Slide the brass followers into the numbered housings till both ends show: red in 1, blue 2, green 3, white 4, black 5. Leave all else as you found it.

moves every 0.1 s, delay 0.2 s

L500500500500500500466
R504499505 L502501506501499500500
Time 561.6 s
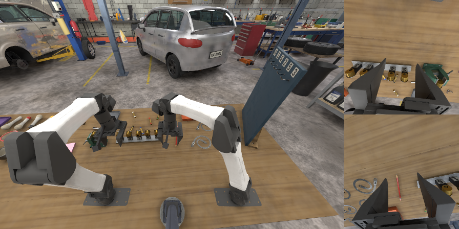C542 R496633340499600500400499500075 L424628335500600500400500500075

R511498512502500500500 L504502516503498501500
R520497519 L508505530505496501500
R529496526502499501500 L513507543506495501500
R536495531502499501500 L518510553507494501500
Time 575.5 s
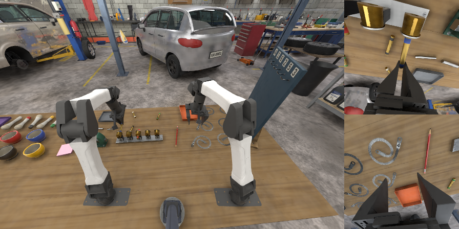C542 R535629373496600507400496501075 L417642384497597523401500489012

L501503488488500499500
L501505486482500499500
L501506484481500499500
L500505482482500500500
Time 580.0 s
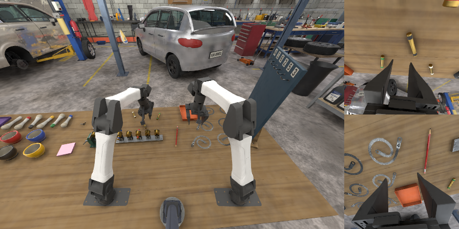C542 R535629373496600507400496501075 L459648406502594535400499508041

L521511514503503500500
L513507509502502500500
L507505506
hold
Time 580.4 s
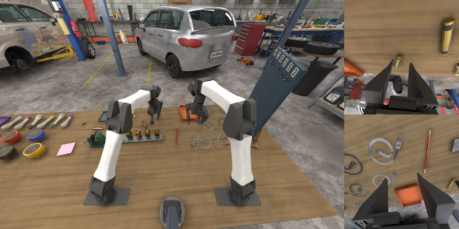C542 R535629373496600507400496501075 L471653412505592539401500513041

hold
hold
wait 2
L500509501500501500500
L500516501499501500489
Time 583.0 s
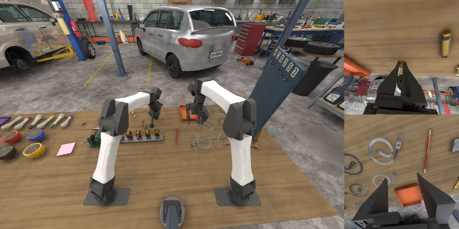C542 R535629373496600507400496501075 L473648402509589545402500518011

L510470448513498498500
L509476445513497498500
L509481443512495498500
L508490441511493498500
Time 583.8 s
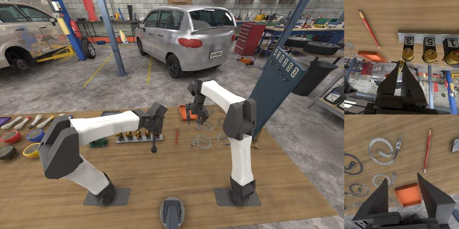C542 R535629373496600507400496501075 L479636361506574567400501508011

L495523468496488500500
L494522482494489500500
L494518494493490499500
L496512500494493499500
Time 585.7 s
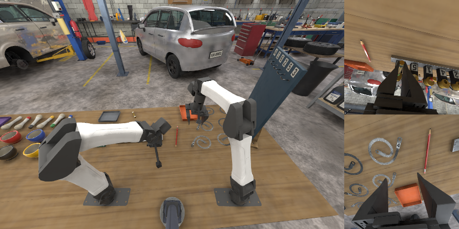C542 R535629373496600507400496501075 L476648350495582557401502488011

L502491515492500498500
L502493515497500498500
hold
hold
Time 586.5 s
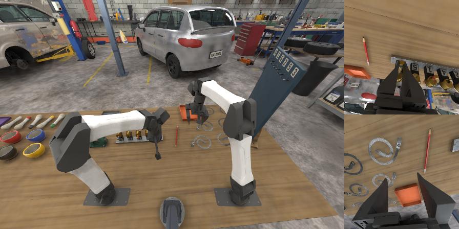C542 R535629373496600507400496501075 L476645352496591542401502487011

L500497529
L500497532507499500500
L500497534
L500497534
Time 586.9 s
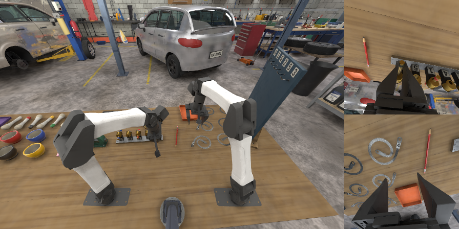C542 R535629373496600507400496501075 L476645354498594534401502488013

hold
hold
L501495526514498501500
L502494522515498500500
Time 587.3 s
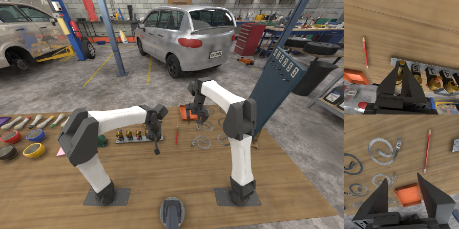C542 R535629373496600507400496501075 L476646355499595532401503488012

L502494526
L501494530
L501494532
L501495530
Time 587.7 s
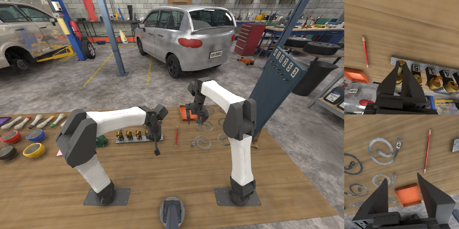C542 R535629373496600507400496501075 L476646356499594535401503488012

hold
L501496515506499500500
hold
hold
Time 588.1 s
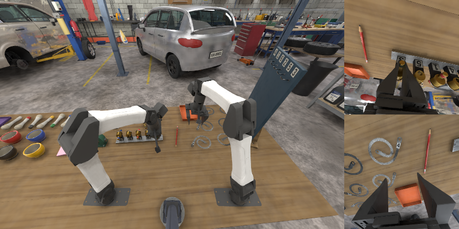C542 R535629373496600507400496501075 L476645360498592540401503487012

L502496512505500499529
hold
hold
L500498507
hold
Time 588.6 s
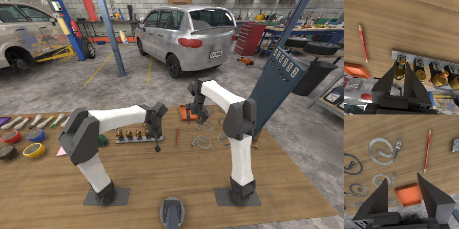C542 R535629373496600507400496501075 L476645362499591541401504487041

hold
hold
L500489502502500498500
L500480503503501496500
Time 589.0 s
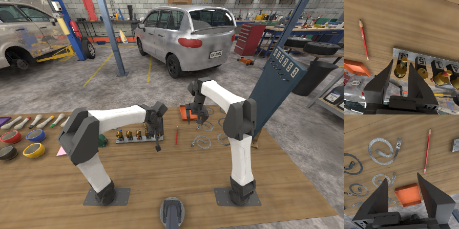C542 R535629373496600507400496501075 L476645363499591542401505487041

L497475508503501494500
L493478516503500495500
L488484525503497495500
L483490532502496496500
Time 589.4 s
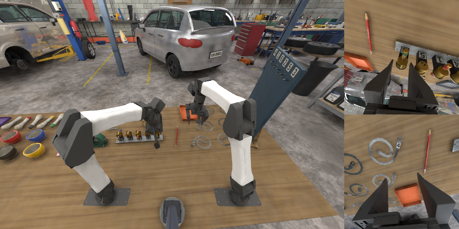C542 R535629373496600507400496501075 L475638366505589546401511488041

L477497538501494496500
L472501542500493497500
L467506544500491499500
L463510544499490501500
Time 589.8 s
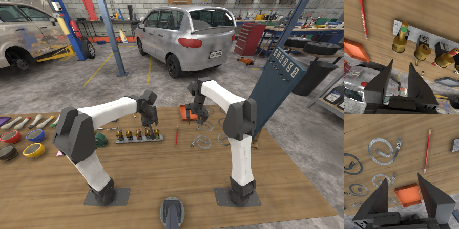C542 R535629373496600507400496501075 L467635379505588547403516480041

L460514545498489502500
L457517546497488503500
L457519543496489504500
L457521540495489505500
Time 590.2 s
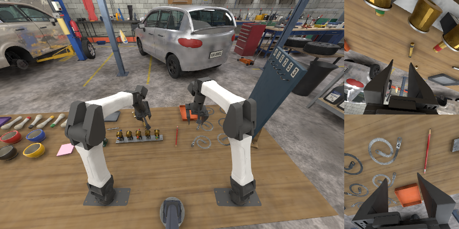C542 R535629373496600507400496501075 L453640396496589546407514466041

L458522537495490505500
L460522534495491505500
L464520529495492505500
L468518525496493505500
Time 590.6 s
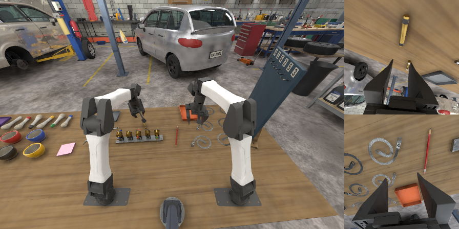C542 R535629373496600507400496501075 L438647411486591540412506453041

L474515518497495504500
L481511513497496503500
L487508508
L492505504
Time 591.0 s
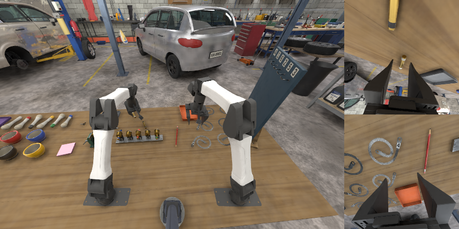C542 R535629373496600507400496501075 L428652418478591535415500447041

L496503501
hold
L499501500
hold
hold
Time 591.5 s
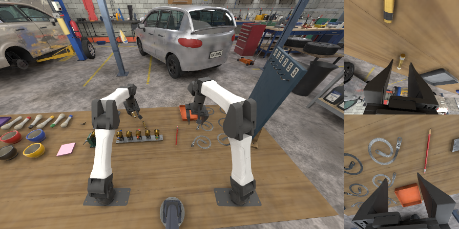C542 R535629373496600507400496501075 L427653420478591534416500446041

hold
L499508499500499500500
L499514500500499500489
L499516500
L499513500500499500500
L500510500
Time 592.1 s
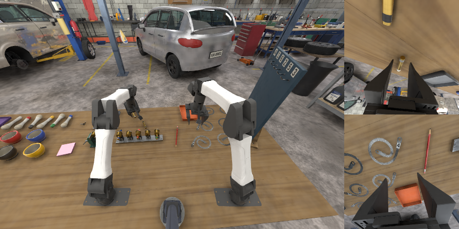C542 R535629373496600507400496501075 L427656420478591534416500445030

hold
hold
L499503500500499500470
hold
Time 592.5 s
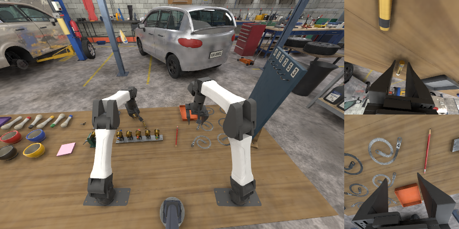C542 R535629373496600507400496501075 L427659420478591534416500445030

L500503501
L500503501500500500500
hold
hold
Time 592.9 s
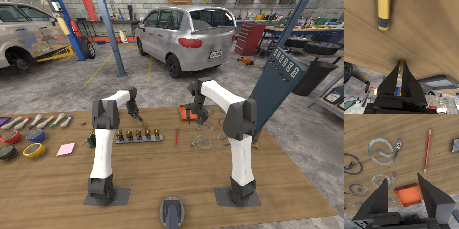C542 R535629373496600507400496501075 L426659419477591534417499445011

L500494495502500501500
L499485488503500502500
L497477478504500502500
L497472472506500503500
L496470464506501503500
L496470457507501503500
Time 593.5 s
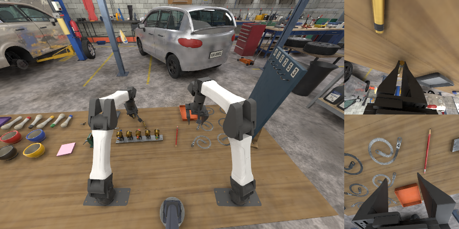C542 R535629373496600507400496501075 L426654414476590536416500445011

L496472450507502504500
L497474446507503504500
L497476443506504504500
L497480442506505503500
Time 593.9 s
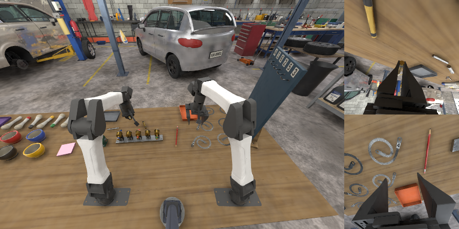C542 R535629373496600507400496501075 L425644397473586544416501447011

L498485440506506503500
L499491440506507503500
L502498440505509502500
L505505440504511502500
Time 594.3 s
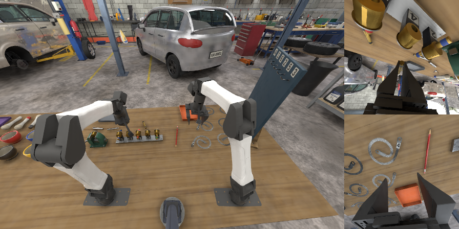C542 R535629373496600507400496501075 L424637375474582551412502453011

L508511443503512501500
L509515450501513501500
L512518460500514501500
L514519472500514500500
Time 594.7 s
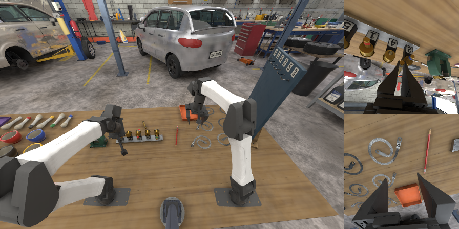C542 R535629373496600507400496501075 L426639353480579558406502465011

L515518485499513500500
L514515496498511500500
L510509503498508500500
L507505504
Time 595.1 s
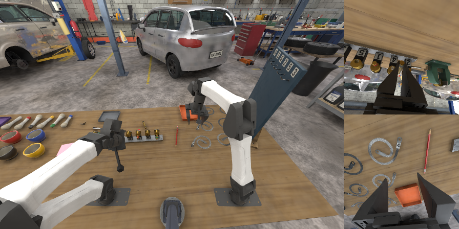C542 R535629373496600507400496501075 L431646343490580559402501481011

L504502503501503499500
hold
hold
L501499503501500500500
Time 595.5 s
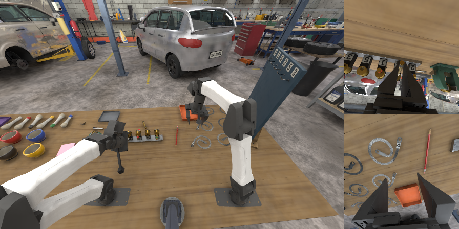C542 R535629373496600507400496501075 L433649343493581558401501487011

hold
hold
hold
L500498507
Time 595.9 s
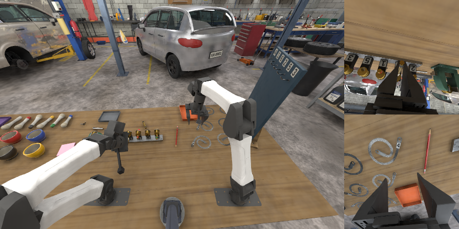C542 R535629373496600507400496501075 L433649343494582557401501487011

L500497511502500499500
L500497513503501499500
L500496513
L500495512
L501494512501500500500
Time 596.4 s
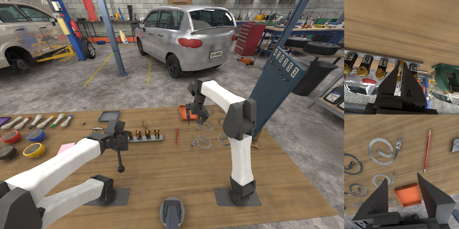C542 R535629373496600507400496501075 L433649345494581558401502488011

L501492512497499499500
L501489513493499498500
L501488515491500498500
L501489518493500499500
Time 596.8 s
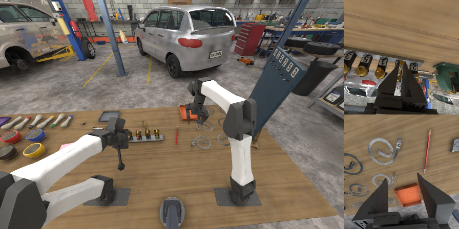C542 R535629373496600507400496501075 L433648347494585553401501487011

L501492517498500499500
hold
hold
L501496511504500500500
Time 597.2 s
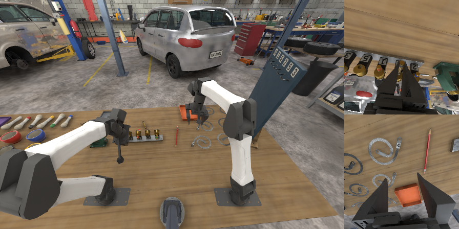C542 R535629373496600507400496501075 L433646349495591541401501487011

hold
hold
L500496515
L499497522503500500500
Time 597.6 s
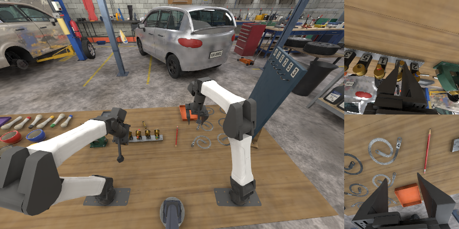C542 R535629373496600507400496501075 L433645349495591541401500487011

L499497526
L499497525
L499498520503501500500
L499498517502501500500
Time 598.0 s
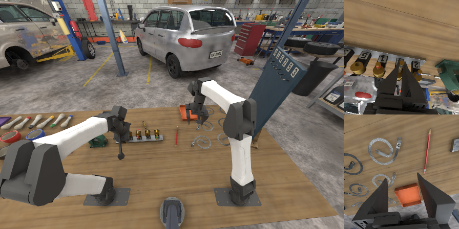C542 R535629373496600507400496501075 L433645354495591541401500486011

hold
hold
hold
L500499506502500500530
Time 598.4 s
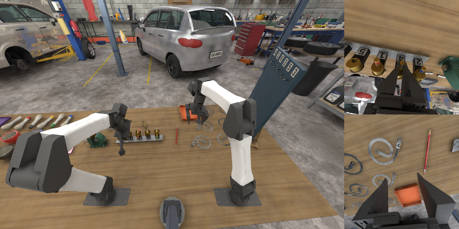C542 R535629373496600507400496501075 L432645357495591540401500487011

hold
hold
hold
hold
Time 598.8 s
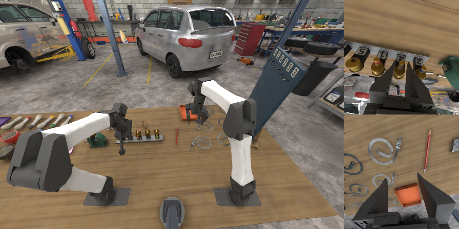C542 R535629373496600507400496501075 L432645358495591540401500487041

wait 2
L501489503501498501500
L501479504501496502500
L500475513499494502500
L500477525498493503500
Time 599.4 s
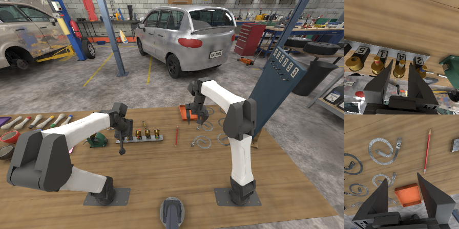C542 R535629373496600507400496501075 L433643358494591541401500486041

L502484538497492502500
L504493546497490502500
L509505551496489501500
L513516553496489500500
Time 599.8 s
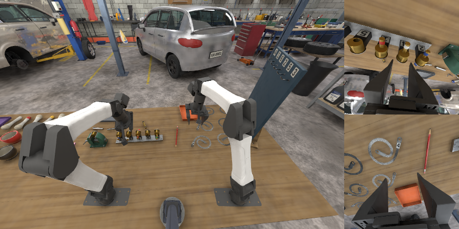C542 R535629373496600507400496501075 L433635369488592538403497477041

L518525553496489498500
L519530551497489498500
L520533548497490497500
L519533542497491497500
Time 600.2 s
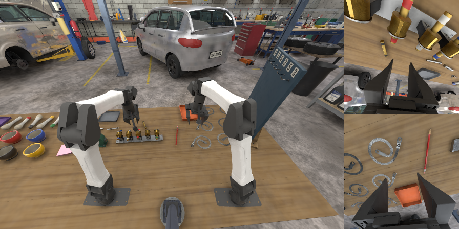C542 R535629373496600507400496501075 L439641389484593533407497464041

L515527531497493497500
L510518520498495497500
L506511510498497498500
L504507506
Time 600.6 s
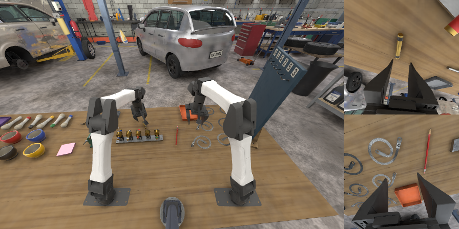C542 R535629373496600507400496501075 L445652403485595528411499454041

hold
hold
hold
hold
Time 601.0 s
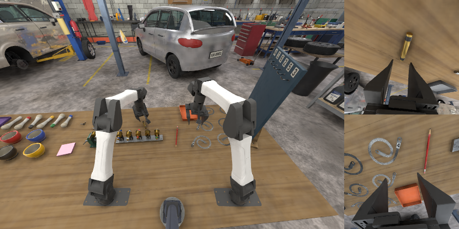C542 R535629373496600507400496501075 L446654405485595527412500453041

hold
L500509499500499500500
L498516498500498500489
L498518498
L499513499500499501500
hold
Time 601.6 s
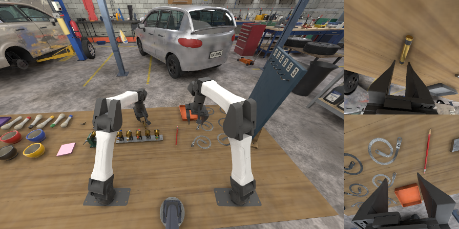C542 R535629373496600507400496501075 L446658405485595527412499452030

L499504501
L499503501500500500470
hold
hold
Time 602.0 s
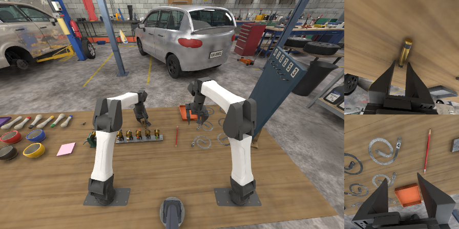C542 R535629373496600507400496501075 L445659405484595527412499452012

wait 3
L506493496498504499500
L512484491496509498500
L517476484494514497500
L521474478493516497500
